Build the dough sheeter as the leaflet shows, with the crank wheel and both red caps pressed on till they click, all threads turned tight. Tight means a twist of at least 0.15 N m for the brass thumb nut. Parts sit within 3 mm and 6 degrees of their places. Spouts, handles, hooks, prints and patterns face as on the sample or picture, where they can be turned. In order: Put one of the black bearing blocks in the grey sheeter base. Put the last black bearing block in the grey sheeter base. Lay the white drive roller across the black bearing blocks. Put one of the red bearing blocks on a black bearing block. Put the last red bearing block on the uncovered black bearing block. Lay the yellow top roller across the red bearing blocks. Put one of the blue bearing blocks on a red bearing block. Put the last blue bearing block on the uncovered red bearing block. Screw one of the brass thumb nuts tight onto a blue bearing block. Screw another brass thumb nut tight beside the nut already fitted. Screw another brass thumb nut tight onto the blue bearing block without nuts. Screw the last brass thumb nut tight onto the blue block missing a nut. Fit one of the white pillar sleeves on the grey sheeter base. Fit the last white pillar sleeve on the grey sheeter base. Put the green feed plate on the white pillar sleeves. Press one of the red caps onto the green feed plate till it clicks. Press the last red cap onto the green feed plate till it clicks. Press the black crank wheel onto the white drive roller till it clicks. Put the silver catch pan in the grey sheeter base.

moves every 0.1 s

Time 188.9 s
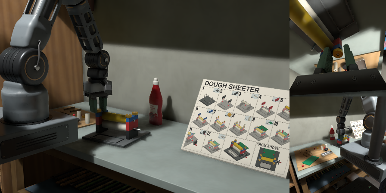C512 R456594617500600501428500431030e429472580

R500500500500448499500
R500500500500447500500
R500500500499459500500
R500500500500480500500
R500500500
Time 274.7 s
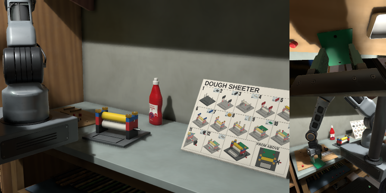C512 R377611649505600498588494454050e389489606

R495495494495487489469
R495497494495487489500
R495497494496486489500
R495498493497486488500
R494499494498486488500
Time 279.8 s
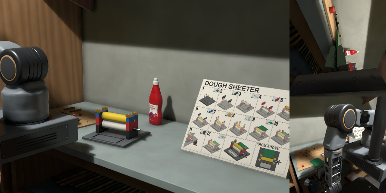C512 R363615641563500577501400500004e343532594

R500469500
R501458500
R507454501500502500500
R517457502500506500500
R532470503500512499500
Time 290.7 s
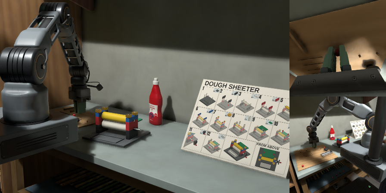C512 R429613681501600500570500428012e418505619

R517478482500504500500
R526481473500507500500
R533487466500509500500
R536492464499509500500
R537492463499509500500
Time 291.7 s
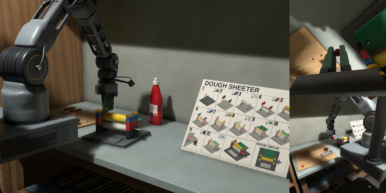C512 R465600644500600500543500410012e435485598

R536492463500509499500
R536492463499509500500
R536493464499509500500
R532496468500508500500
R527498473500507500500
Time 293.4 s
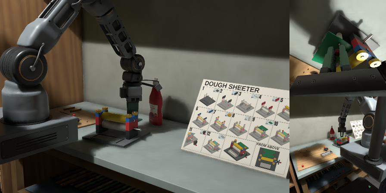C512 R490599620500600500525500403012e447483584

R506506497
R502508499
R500508500
R500507500
hold
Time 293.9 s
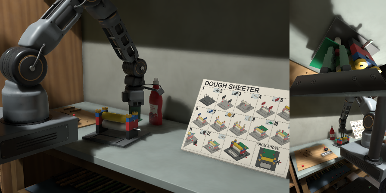C512 R491603619500600500525500403012e450485585

hold
hold
R500504500
R500508500
R500509500
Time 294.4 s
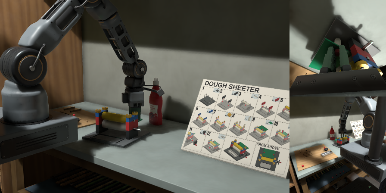C512 R491603619500600500525500403012e450486586

R500512500
R500513500
R499512500
R499507500
R499501500
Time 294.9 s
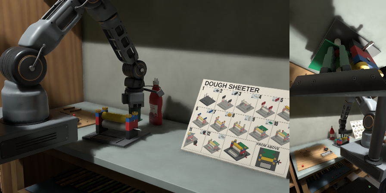C512 R491604619501600500525500403012e450486586

R500498500
R500496500
hold
hold
R500496500500500500511
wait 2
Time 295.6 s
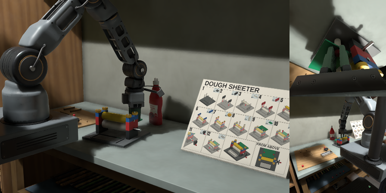C512 R491604619500600500525500403012e450486586

hold
hold
hold
R499497500
R499489500
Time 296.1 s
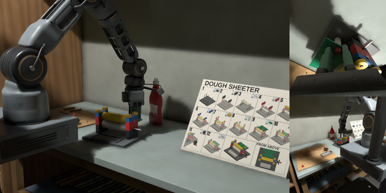C512 R491602619500600500525500403024e450485585

R499476500
R497463501
R489459504500501501500
R476465509499502502500
R463479514499503502506
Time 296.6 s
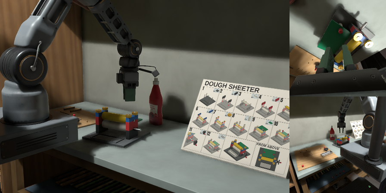C512 R484584622499600500523500403024e440476580

R454495517499503502500
R449506518500503502500
R448510519500503502500
R448510519500503502500
R448510519500503503500
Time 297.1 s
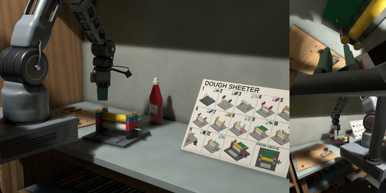C512 R456587632496600499517500401030e429473583

R449510520500503503500
R448510519500502502500
R448510519500502502500
R448510519500503503500
R448510520500503503500
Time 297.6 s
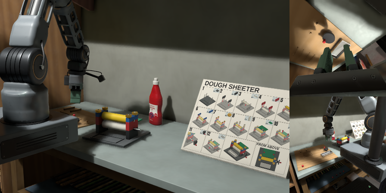C512 R428592642492600499512500401030e419475591

R448510520500503502500
R448510520500503502500
R448510520500503503500
R449510520501503503500
R448510520501503502500
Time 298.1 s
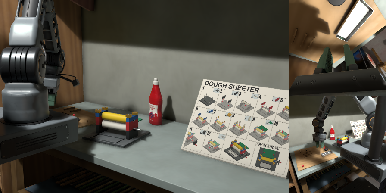C512 R400597653489599499507500400030e407480599

R448510520500503502500
R448510520500503503500
R448510520500503503500
R448510520500503502500
R451511519501503502500
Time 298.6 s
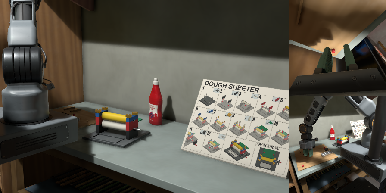C512 R371602663485599499501500400030e394489607

R457512517501502503500
R468511513
R481510508500501501500
R492508504
R497505502
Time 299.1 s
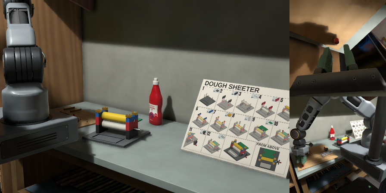C512 R359607668483599500499500400030e386497612

hold
hold
hold
R500505501
R500510501
R501514500
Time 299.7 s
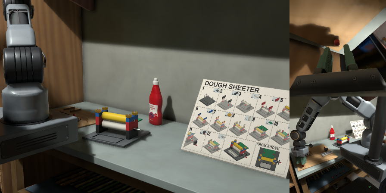C512 R359610668483599500499500400030e386498613

R501515500
R500512500
R500508500500500500471
R500504500
R500503500
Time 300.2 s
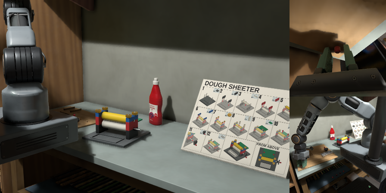C512 R359615668483599500499500400029e385502615

hold
hold
hold
hold
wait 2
R501492500
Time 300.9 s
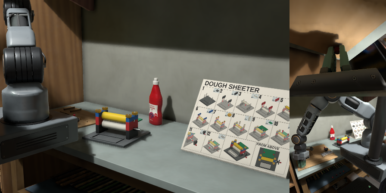C512 R359616668483599500499500400012e385502615

R503484499
R514479495
R527479492
R540483488
R549490485
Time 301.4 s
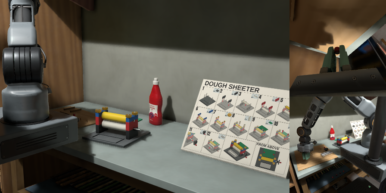C512 R372606664483599500499500400012e392493610

R552494484
R552494485
R553494484
R553494484
R552494484
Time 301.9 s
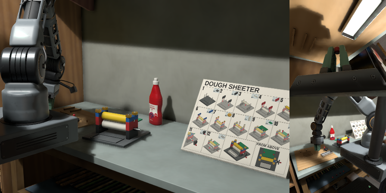C512 R401602656483598500499500400012e407485605

R552494485
R552494485
R553494485
R553494484
R553494485
